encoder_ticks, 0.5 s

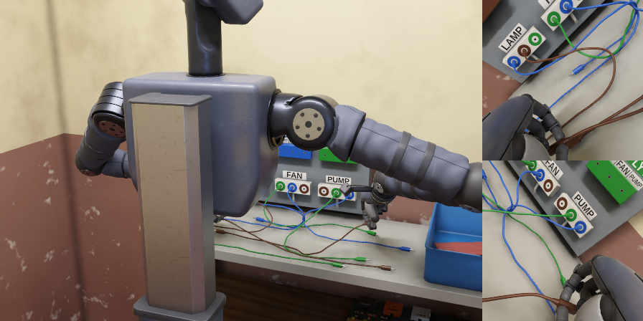R joints -7 73 -22 124 32 -37 32, 436 -304 76, 16 0 -99, 91 38 15, 0, tips 18 36 106, 19 56 106, 6 45 62, -10 43 56, -22 42 51. L joints 43 44 -85 129 8 -87 79, 398 128 48, 3 8 -100, -100 7 -3, 0, tips 17 -37 105, 19 -57 107, 7 -44 63, -10 -43 56, -22 -42 51. Torso joints 761. Base. Camera -971 -456 673, 90 34 -28, 35 -94 -2
1969,2874,1794,3460,2414,1632,2415,0,18,36,106,19,56,106,6,45,62,-10,43,56,-22,42,51,2535,2551,1082,3520,2134,1059,2952,0,17,-37,105,19,-57,107,7,-44,63,-10,-43,56,-22,-42,51,761,0,0,2048

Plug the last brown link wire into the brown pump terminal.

1723,2917,1971,3447,2274,1576,2684,0,21,57,94,23,36,90,6,45,62,-11,43,55,-21,41,52,2535,2550,1082,3520,2134,1058,2952,0,21,-57,92,24,-36,92,7,-45,63,-11,-43,56,-21,-42,51,761,0,0,2048
